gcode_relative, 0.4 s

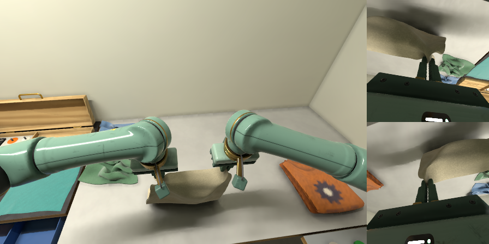R 427 -165 1023, 26 1 -96, -1 100 1, 4. L 424 34 1021, 25 -1 -97, 0 100 -1, 7. Base. Head -6 40. Camera 124 -8 1471, 76 -7 -64, -10 -100 0

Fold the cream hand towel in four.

T1 G91 G1 X-37.5 Y-0.1 Z-30.8 A0.0 B0.0 C0.0 S1.5
T2 G91 G1 X-37.6 Y0.6 Z-29.6 A0.0 B0.0 C0.0 S7.6
